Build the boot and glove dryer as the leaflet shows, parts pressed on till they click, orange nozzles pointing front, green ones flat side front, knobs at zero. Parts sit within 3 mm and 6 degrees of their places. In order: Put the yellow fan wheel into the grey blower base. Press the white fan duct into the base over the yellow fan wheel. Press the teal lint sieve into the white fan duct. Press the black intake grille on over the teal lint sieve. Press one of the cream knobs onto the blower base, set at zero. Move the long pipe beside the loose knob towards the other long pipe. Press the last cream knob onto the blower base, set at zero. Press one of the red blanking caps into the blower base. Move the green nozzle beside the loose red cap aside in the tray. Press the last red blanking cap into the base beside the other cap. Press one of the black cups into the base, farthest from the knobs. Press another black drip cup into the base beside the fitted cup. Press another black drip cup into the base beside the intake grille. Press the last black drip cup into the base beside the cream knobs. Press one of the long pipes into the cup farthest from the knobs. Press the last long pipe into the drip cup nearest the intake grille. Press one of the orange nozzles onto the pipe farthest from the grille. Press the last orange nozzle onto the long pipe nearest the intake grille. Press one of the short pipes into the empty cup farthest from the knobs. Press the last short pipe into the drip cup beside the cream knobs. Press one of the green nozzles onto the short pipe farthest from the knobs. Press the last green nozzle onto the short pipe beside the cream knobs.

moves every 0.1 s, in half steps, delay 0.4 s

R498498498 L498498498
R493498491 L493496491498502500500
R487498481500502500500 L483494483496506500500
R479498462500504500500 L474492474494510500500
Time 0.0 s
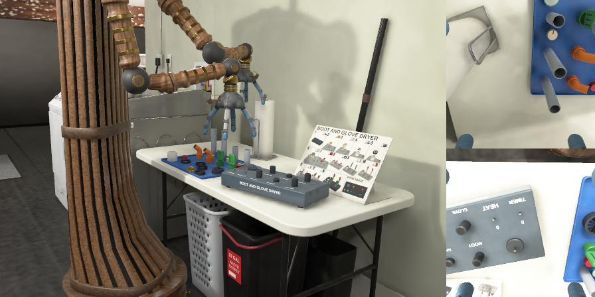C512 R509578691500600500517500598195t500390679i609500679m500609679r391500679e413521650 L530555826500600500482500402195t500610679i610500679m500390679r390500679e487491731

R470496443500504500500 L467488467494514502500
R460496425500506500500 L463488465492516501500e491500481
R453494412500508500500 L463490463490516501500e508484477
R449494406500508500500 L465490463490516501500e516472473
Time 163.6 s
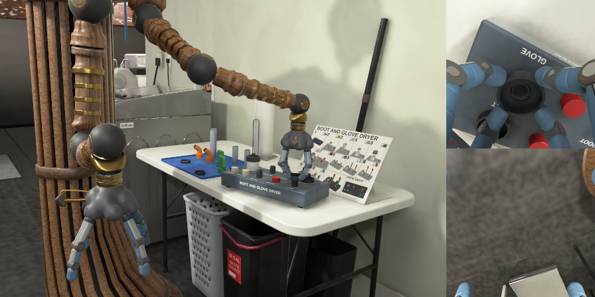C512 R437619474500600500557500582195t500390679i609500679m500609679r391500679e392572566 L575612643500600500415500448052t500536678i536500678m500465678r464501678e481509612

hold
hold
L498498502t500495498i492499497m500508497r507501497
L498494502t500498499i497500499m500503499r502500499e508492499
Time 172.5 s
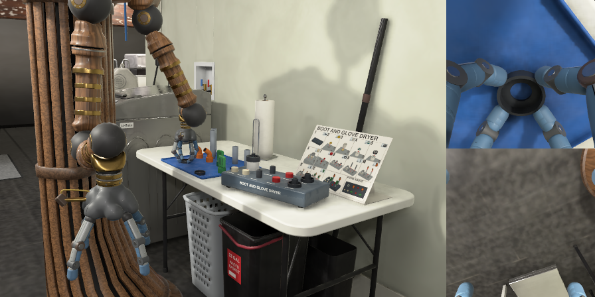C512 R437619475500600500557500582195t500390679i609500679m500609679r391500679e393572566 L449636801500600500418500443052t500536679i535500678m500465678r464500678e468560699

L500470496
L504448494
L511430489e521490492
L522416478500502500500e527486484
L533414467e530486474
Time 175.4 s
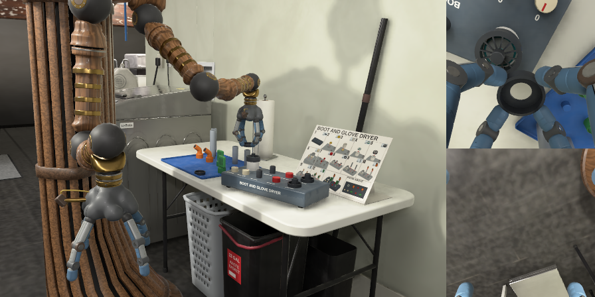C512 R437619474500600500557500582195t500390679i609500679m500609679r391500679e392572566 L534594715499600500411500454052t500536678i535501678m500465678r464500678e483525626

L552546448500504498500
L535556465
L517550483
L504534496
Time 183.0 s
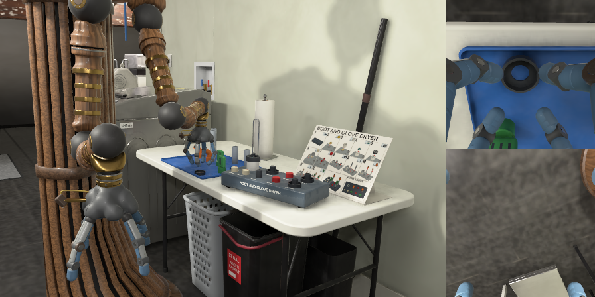C512 R437619474500600500557500582195t500390679i609500679m500609679r391500679e392572566 L473625742500600500402500518063t500542679i541500678m500459679r459500679e451555641

L498528502
L500520502
L504512504
L505508506
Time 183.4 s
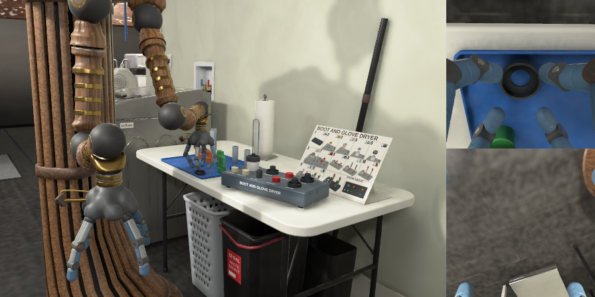C512 R437619474500600500557500582195t500390679i609500679m500609679r391500679e392572566 L473630742500600500402500518063t500542679i541500678m500459679r459500679e451555641

L507506509
L509506509
L505504506
hold
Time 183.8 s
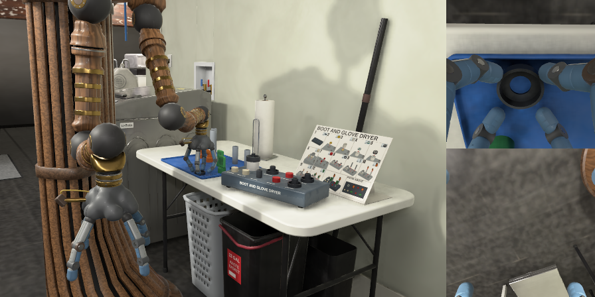C512 R437619474500600500557500582195t500390679i609500679m500609679r391500679e392572566 L474635742500600500402500518063t500542679i541500678m500459679r459500679e451556642

L496500500
L492500497t500497500i498500500m500502500r502500500
Lt500495500i496500500m500504500r504500500
Lt500495500m500504500r504500500
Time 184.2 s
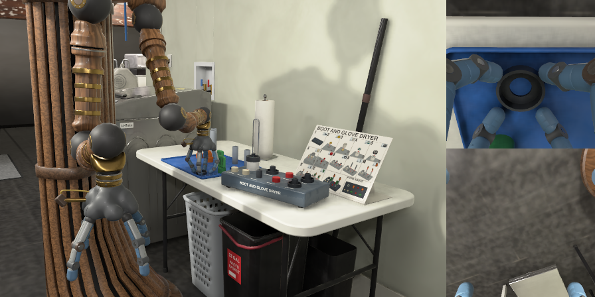C512 R437619474500600500557500582195t500390679i609500679m500609679r391500679e392572566 L476636744500600500402500518064t500542679i542500678m500459679r459500679e451556644

Lt500495500i496500500m500504500r504500500
Lt500496500i496500500m500504500r504500500
Lt500499500i500499500m499500500r501500500
Lt500497498i496500498m500505498r504500498
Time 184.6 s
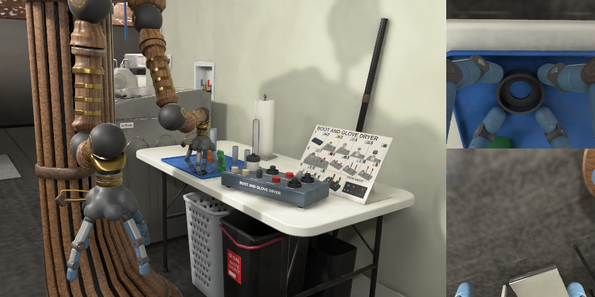C512 R437619474500600500557500582195t500390679i609500679m500609679r391500679e392572566 L475636743500600500402500518059t500539679i540500678m500460679r460500679e451556643

Lt500494497i491500496m500509496r508500496
Lt500492496i488500495m500512495r511500495
Li489500496r510500496
hold
hold
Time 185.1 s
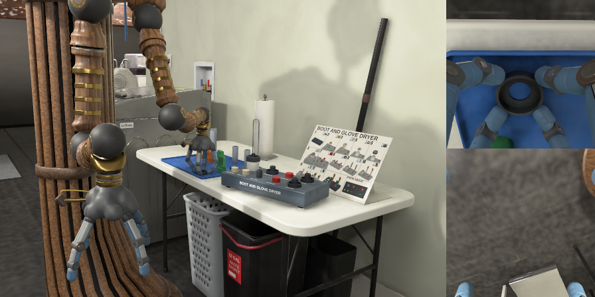C512 R437619474500600500557500582195t500390679i609500679m500609679r391500679e392572566 L475636743500600500402500518053t500536679i537500678m500463679r464500678e451556643

L500488498
L504474494
L513460485
L526450472
L542446455
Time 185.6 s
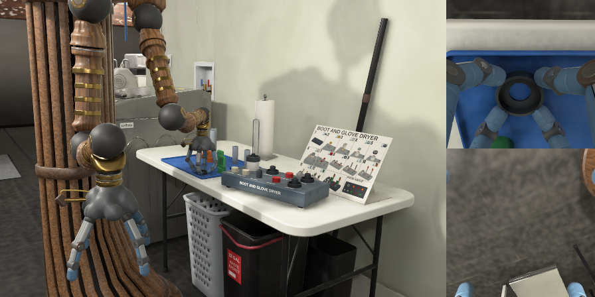C512 R437619474500600500557500582195t500390679i609500679m500609679r391500679e392572566 L475636743500600500402500518052t500535678i536500678m500463678r465500678e451556643

L555446444
L559448439
L559448437
L559446437
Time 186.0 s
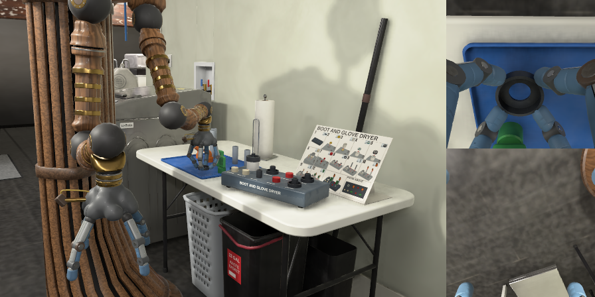C512 R437619474500600500557500582195t500390679i609500679m500609679r391500679e392572566 L478628739500600500402500518052t500535678i536500678m500463678r465500678e452554639

L559446439
L559448439
L561450437
L563454435
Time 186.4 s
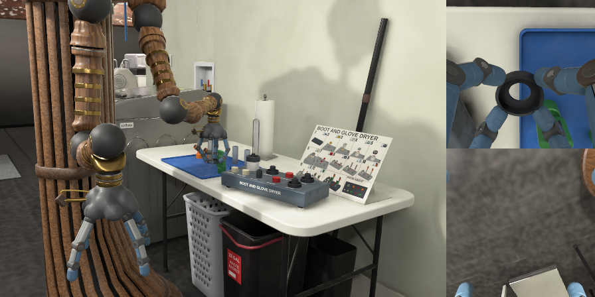C512 R437619474500600500557500582195t500390679i609500679m500609679r391500679e392572566 L491616726500600500402500518052t500535678i536500678m500463678r465500678e454547629

L564462433
L566472431
L568484429
L568494427
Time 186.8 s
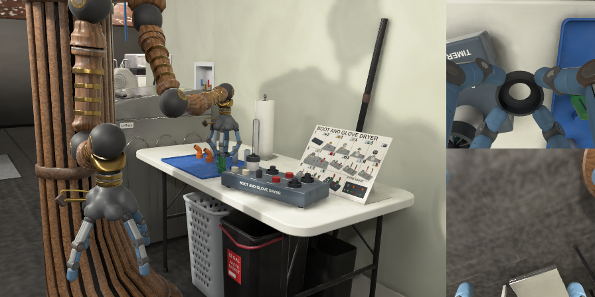C512 R437619474500600500557500582195t500390679i609500679m500609679r391500679e392572566 L505604712500600500402500518052t500535678i536500678m500463678r465500678e455539621

L568502427
L568514429e509474483
L566526433e511478487
L553534442
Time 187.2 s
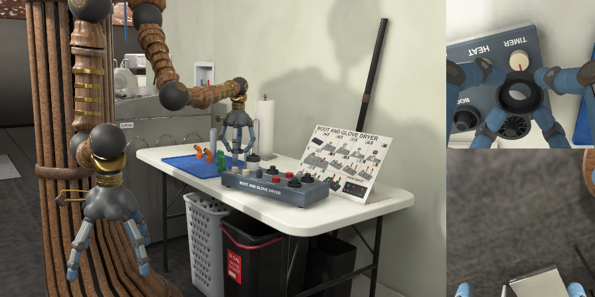C512 R437619474500600500557500582195t500390679i609500679m500609679r391500679e392572566 L519598696500600500402500518052t500535678i536500678m500463678r465500678e456532614

L540538457
L524534474
L511524489
L502512498
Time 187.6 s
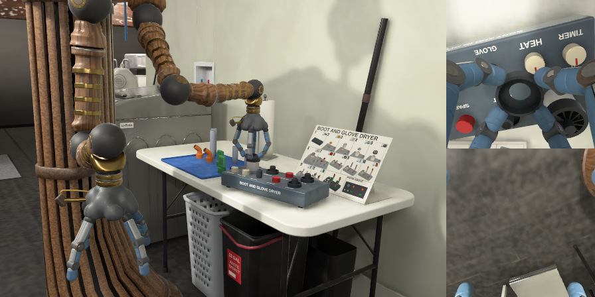C512 R437619474500600500557500582195t500390679i609500679m500609679r391500679e392572566 L535601680499600500402499518052t500535678i536500678m500463678r465500678e458527610

L500504502
hold
hold
L498504504t500493498m501511496
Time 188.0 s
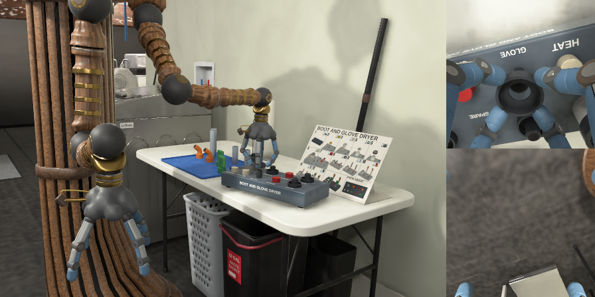C512 R437619474500600500557500582195t500390679i609500679m500609679r391500679e392572566 L541608672499600500402499518052t500535678i536500678m500463678r465500678e459527611

L498510504498500500500
L498516504
L498520504
L498526502
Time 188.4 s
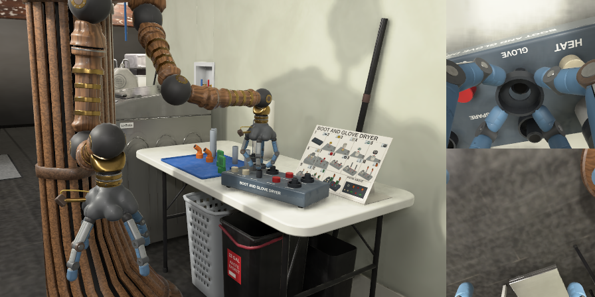C512 R437619474500600500557500582195t500390679i609500679m500609679r391500679e392572566 L541609672500600500402500518052t500535678i536500678m500463678r465500678e459527611

L498530502
L498532502
L498532502e502506506
L498520502
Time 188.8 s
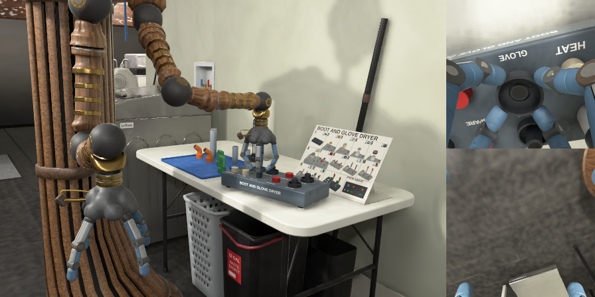C512 R437619474500600500557500582195t500390679i609500679m500609679r391500679e392572566 L541613673500600499402500518052t500535679i537500678m501464678r465499678e459529612

Lt500493497r509501497
hold
hold
L500498502t500497499i495500498m500506498r504501499
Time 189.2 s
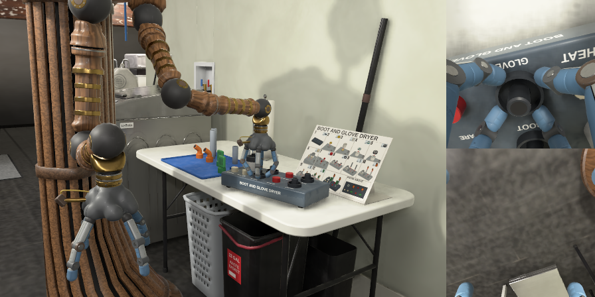C512 R437619474500600500557500582195t500390679i609500679m500609679r391500679e392572566 L541620673500600499402500518051t500534678i536500678m501463678r465499678e458531614

L500496502t500500501i500500501m500500501r500499500
Lt500501500i501500500m500499500r499500500
Lt500501500i501500500m500498500r498500500
L498498502t500502499i502500499m500498499r498500499
Lt500503499i503500499m500497499r497500499
Lt500506500i505500500m500495500r495500500
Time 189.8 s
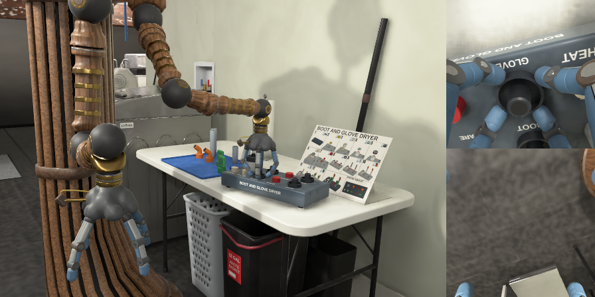C512 R437619474500600500557500582195t500390679i609500679m500609679r391500679e392572566 L541620673500600499402500518054t500536679i538500679m501462679r464499678e458531614

Li503500501m500497501
Li502500501r497501501
Lm499499500r498501501
hold
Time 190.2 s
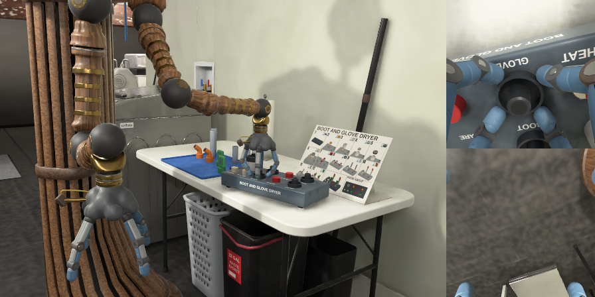C512 R437619474500600500557500582195t500390679i609500679m500609679r391500679e392572566 L541620673500600499402500518059t500539678i540500678m501460678r461499677e458531614

hold
L498486502
L498470504
L497446508
L493428515500498500500t500497500i497500500m500502500r502500500
L487420535500494500500t500492500i492500500m500507500r508500500e521474490
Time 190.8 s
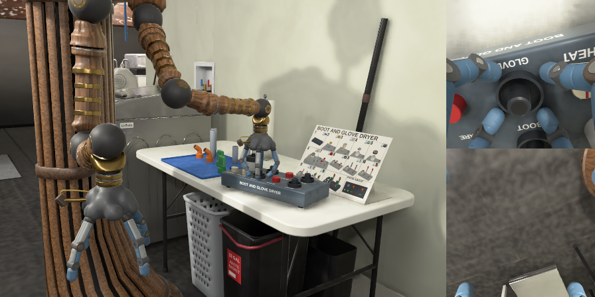C512 R437619474500600500557500582195t500390679i609500679m500609679r391500679e392572566 L541620673500600499402500518066t500543679i543500679m500457678r457500679e458531614

L479420559500490500500t500490500i489500500m500511500r511500500e532478499
L471438582500488502500t500495500i495500500r505500500e537490511
L466460596500486502500t500496500i495500500m500504500r505500500
L462478603500484502500t500498499i497500499m500501499r503500499
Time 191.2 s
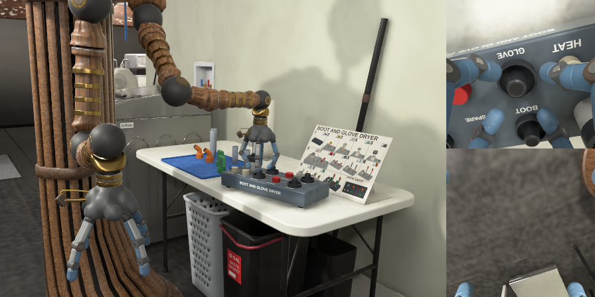C512 R437619474500600500557500582195t500390679i609500679m500609679r391500679e392572566 L541609674500600499402500517066t500542679i542500679m500457678r458500679e459528611

L461488605500482500500t500495498i492500497m500505498r507500497
L461494605500482500500t500499500i498500500m500501500r501500500e546514546
L459494605500482502500t500497499i496500499m500504499r504500499e550512552
L461494605500484500500t500495498i493500497m500507497r507500497e549514558
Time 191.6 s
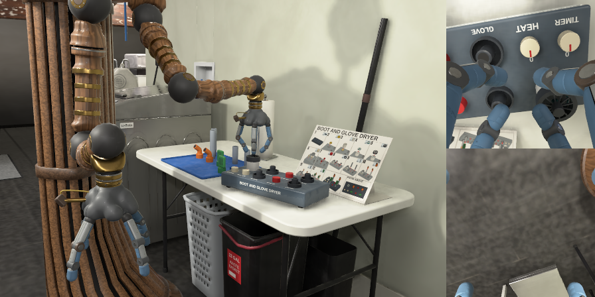C512 R437619474500600500557500582195t500390679i609500679m500609679r391500679e392572566 L535595690500600499400500509047t500533679i534500679m500467678r466500679e466526613

L461494607502484500500t500502501i503500501m500499501r498500501e547516562
L461496607502482500500i505500502
L461494605500482500500
L461494605500484500500
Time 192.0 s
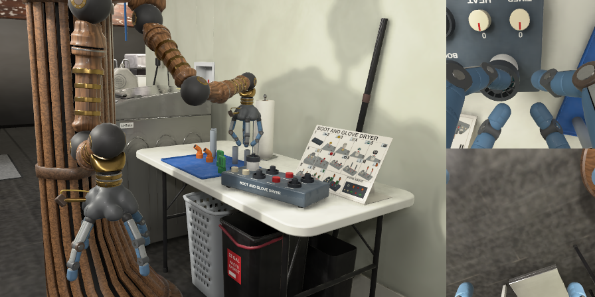C512 R437619474500600500557500582195t500390679i609500679m500609679r391500679e392572566 L527593713500600499400500495041t500530678i529500678m500469678r470500678e476529624

L461494605502484500500e542510580
L461496605502482500500e558486577
L461494605502482500500e566470580
L462494603502484500500e551482586
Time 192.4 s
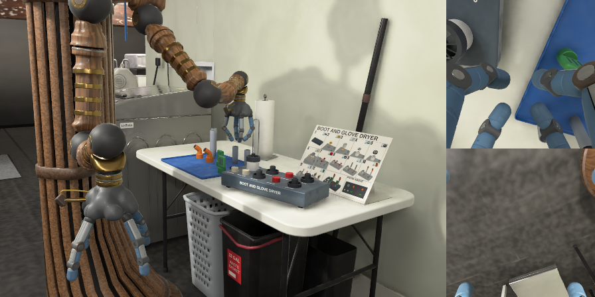C512 R437619474500600500557500582195t500390679i609500679m500609679r391500679e392572566 L519592736500600499402500482043t500532679i531500678m500469678r469500678e487533639

L461494605502484500500e535496593
L461494605502482498500e526498596
L461492605502482498500e522496598
L462494603502484500500e518494598
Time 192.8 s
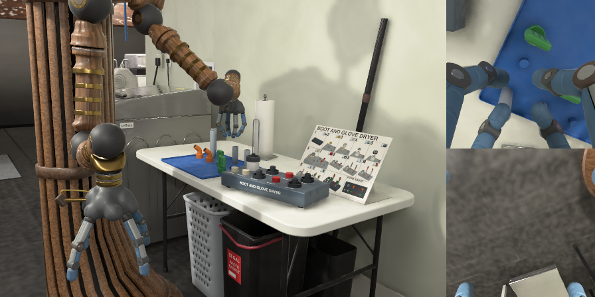C512 R437619474500600500557500582195t500390679i609500679m500609679r391500679e392572566 L511591759500600499405499470044t500532679i531500679m500469678r469500679e499531658

L462494603502484500500e512490599
L462494603502482498500e508486599
L462494603502482498500e504484599
L462494603504484500500e500482598
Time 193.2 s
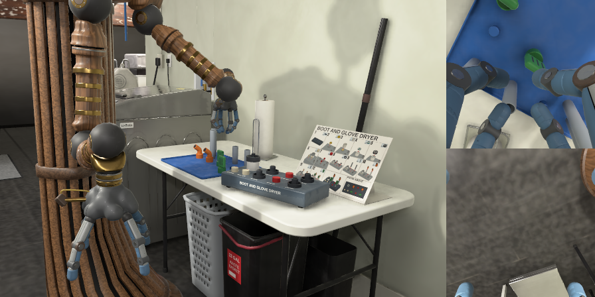C512 R437619474500600500557500582195t500390679i609500679m500609679r391500679e392572566 L502589782500600499410499457044t500532679i531500679m500469678r469500679e506530680

L464496601504484500500e494480596
L467500590502484498500e489482585
L472502576502486498500e488484571
L482506555504492500500e490490547
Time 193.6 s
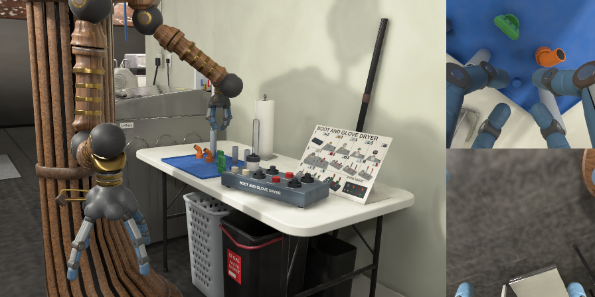C512 R437619475500600500557500582195t500390679i609500679m500609679r391500679e392572566 L494589805500600498416499446044t500532679i531500679m500469678r469500679e508527704

L489506531504496500500
L495504512
hold
hold
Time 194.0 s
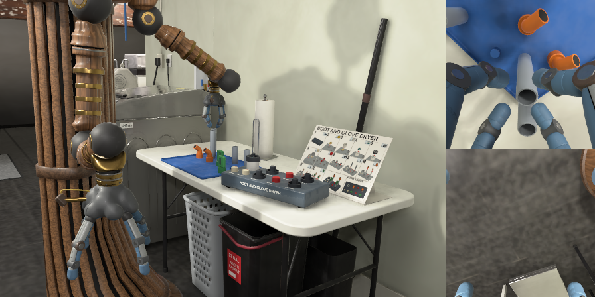C512 R437619475500600500557500582195t500390679i609500679m500609679r391500679e392572566 L487589825500600498423499437044t500532679i531500679m500469678r469500679e506522725

hold
hold
hold
L498498496
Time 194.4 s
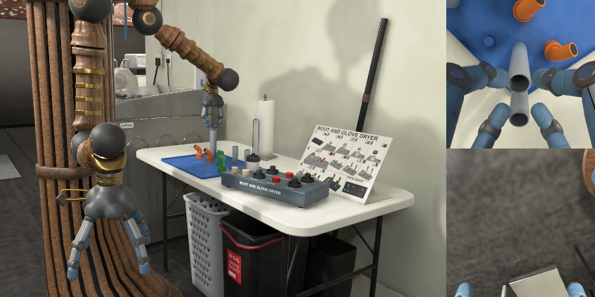C512 R437619475500600500557500582195t500390679i609500679m500609679r391500679e393572566 L485590830500600499424499435044t500532679i531500679m500469678r469500679e505522728

L498496494
L498496496
hold
hold
L498514500
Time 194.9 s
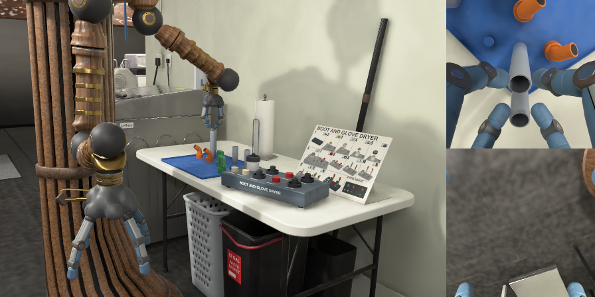C512 R437619475500600500557500582195t500390679i609500679m500609679r391500679e392572566 L486590830500600500424500435044t500532679i531500679m500469678r469500679e505522728

L498532500500498500500
L498540500
L498538500
L498530498
L498520498
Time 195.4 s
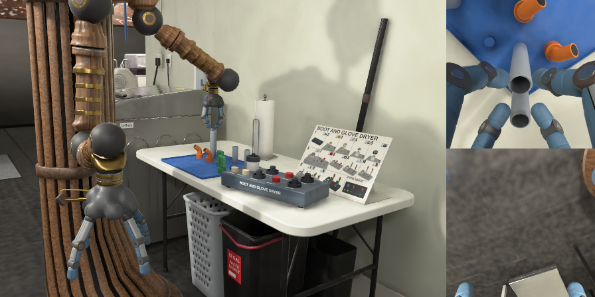C512 R437619475500600500557500582195t500390679i609500679m500609679r391500679e392572566 L486591829500600500424500435044t500532679i531500679m500469678r469500679e505522728

L498508498
hold
hold
Lt500497500i498500500m500502500r502500500
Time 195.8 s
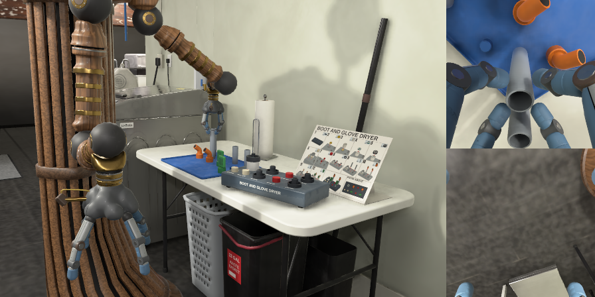C512 R437619475500600500557500582195t500390679i609500679m500609679r391500679e392572566 L486600830500600499424499435044t500532679i531500679m500469678r469500679e502526727

Lt500491500i492500500m500507500r508500500
Lt500497499i497500499m500503499r503500499
Lt500489495i484500493m500516493r516500493
Lt500496500i497500500m500503500r503500500
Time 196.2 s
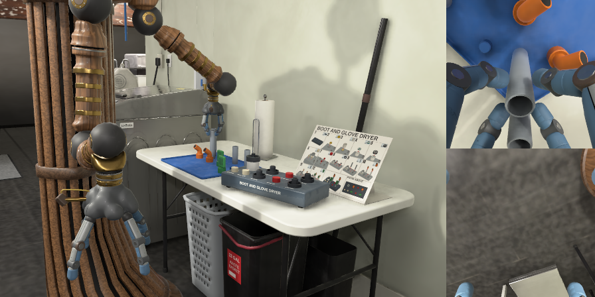C512 R437619475500600500557500582195t500390679i609500679m500609679r391500679e392572566 L486601830500600500424500435044t500532679i531500679m500469678r469500679e502526727

Lt500502501i502500501m500497501r497500501
Lt500493496i488500494m500511494r512500494
Lt500482489i473500483m500527483r527500483
Lt500477485i466500477m500534478r534500477
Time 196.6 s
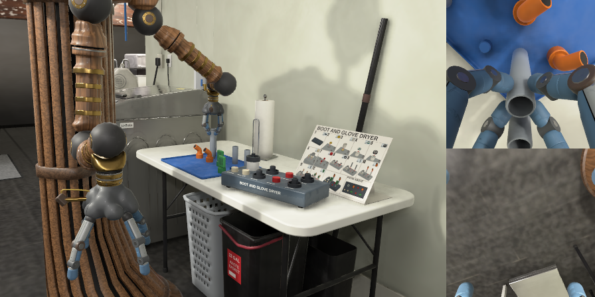C512 R437619475500600500557500582195t500390679i609500679m500609679r391500679e392572566 L486601830500600500424500435028t500524677i524500677m500476676r476500677e502526727

Lm500531479
hold
Lm501531480r532499479
Lt500479487
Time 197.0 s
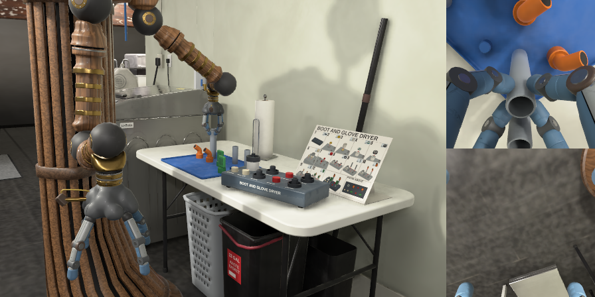C512 R437619475500600500557500582195t500390679i609500679m500609679r391500679e392572566 L486602830500600500424500435026t500523677i522500676m500477676r477501676e502526727

L498496498
L500484496e508490497
L503468490e515486493
L512452475e520486478
L523442458e525486460
L537434439e531484442
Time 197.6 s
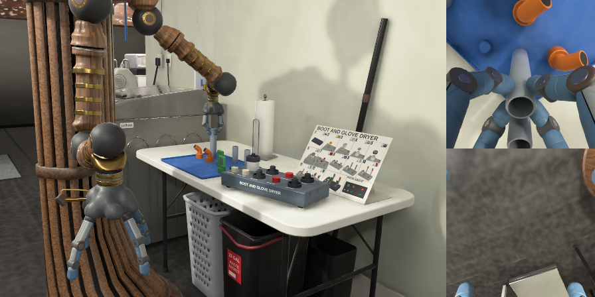C512 R437619475500600500557500582195t500390679i609500679m500609679r391500679e392572566 L486601829500600500424500435025t500522676i522500676m500477676r477500676e502526727

L544434425e534482430
L548434422
L549434420
L549438418e528472424
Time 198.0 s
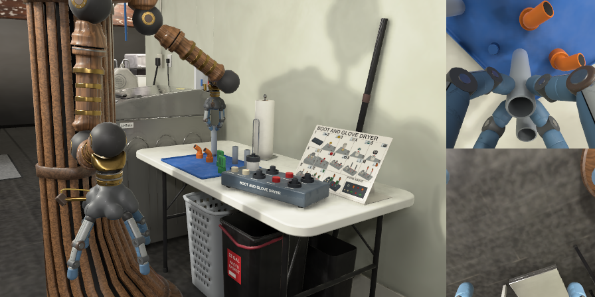C512 R437619475500600500557500582195t500390679i609500679m500609679r391500679e392572566 L489592824500600500424500435025t500522676i522500676m500477676r477500676e506523722

L551448416498500500500e539448417
L555468410e531452410
L558484404e514474405
L558494402e500488404
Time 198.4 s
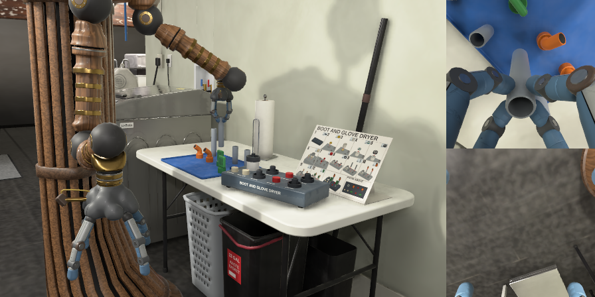C512 R437619475500600500557500582195t500390679i609500679m500609679r391500679e392572566 L499578808500600501424501435025t500522676i522500676m500477676r477500676e513520705

L560496404e494490405
L558498404e489490407
L558500404e487488411
L558500406e483488414
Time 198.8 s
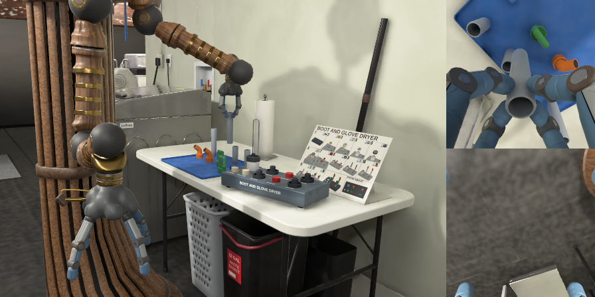C512 R437619475500600500557500582195t500390679i609500679m500609679r391500679e392572566 L511571788500600501424501435025t500522676i522500676m500477676r477500676e518512685

L558498406e481486418
L558498406e478482422
L560498406e476482426
L558498406e475482432
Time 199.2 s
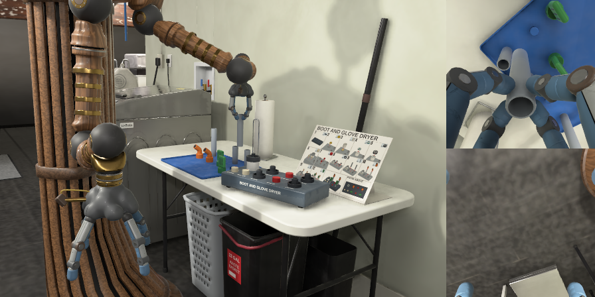C512 R437619474500600500557500582195t500390679i609500679m500609679r391500679e392572566 L525571767500600501424501434025t500522676i522500676m500477676r477500676e516510664

L558498406e475484436
L560498406i468501478r532499478e475482440
L560498406e474482446
L558498406e476482452
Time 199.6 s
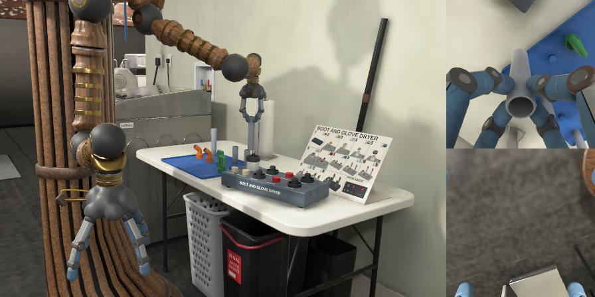C512 R437619474500600500557500582195t500390679i609500679m500609679r391500679e392571566 L538571746500600501424500434025t500522676i522500676m500477676r477500676e510507646

L558500408e477482456
L558500408e479482462
L558498408e481482466
L558498408e484482471
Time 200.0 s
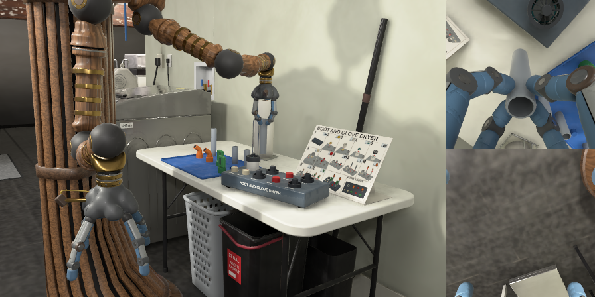C512 R437619474500600500557500582195t500390679i609500679m500609679r391500679e392572566 L551571725500600500424500434025t500522676i522500676m500477676r477500676e504503632

L558498406e488482475
L558498406e490482479
L558498408e493490487
L557498410e495500494
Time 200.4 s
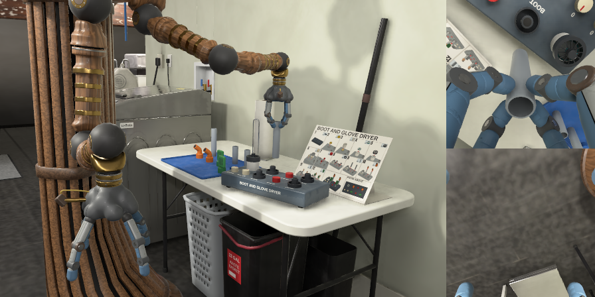C512 R437619474500600500557500582195t500390679i609500679m500609679r391500679e392572566 L564571704500600501424500434025t500522676i522500676m500477676r477500676e499499623

L557500410
L551504418
L544506431
L528512454
